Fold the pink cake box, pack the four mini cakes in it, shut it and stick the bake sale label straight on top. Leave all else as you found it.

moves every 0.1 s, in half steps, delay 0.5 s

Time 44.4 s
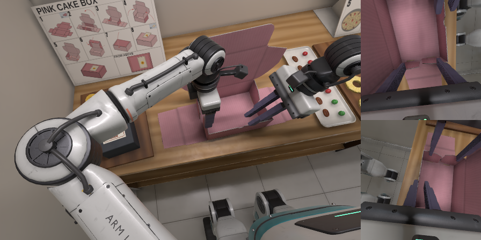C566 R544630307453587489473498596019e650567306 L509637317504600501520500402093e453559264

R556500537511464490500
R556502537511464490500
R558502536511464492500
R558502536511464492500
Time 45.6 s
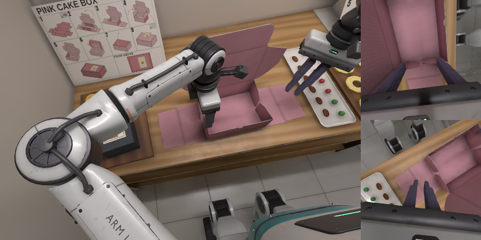C566 R581628330483597485410491543019e657565303 L509637317504600501520500402093e453559264

R541546518511464492500e515512494
R534554511511464492500e515516494
R529560508513464490500e515520494
R521552505511470492500e510518497
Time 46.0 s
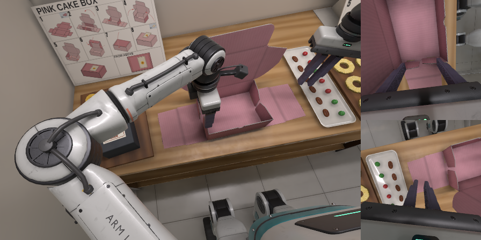C566 R593629338493599490401494516019e659565302 L509637317504600501520500402093e453559264

R510528503506484497500
hold
hold
R498500500
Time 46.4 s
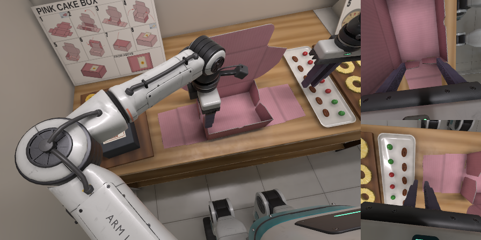C566 R601639341500600497401500489019e662567301 L509637317504600501520500402093e453559264

hold
hold
R498500502
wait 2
R493524497500500500481 L500514498
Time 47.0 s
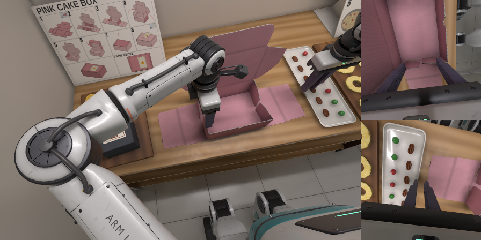C566 R604645342503600501402503478019e664569300 L509637317504600501520500402093e453559264

R489544495 L500516498
R492548497
R494540501
R496530501
R498518500
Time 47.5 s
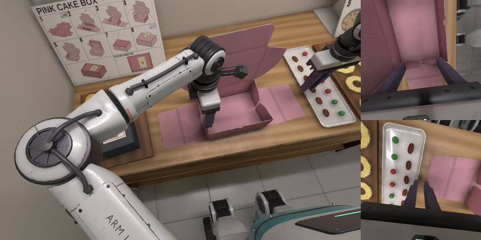C566 R603645342503600501402503478019e664569300 L509637317504600501520500402093e453559264

R494508499
R488502498
hold
R492500499
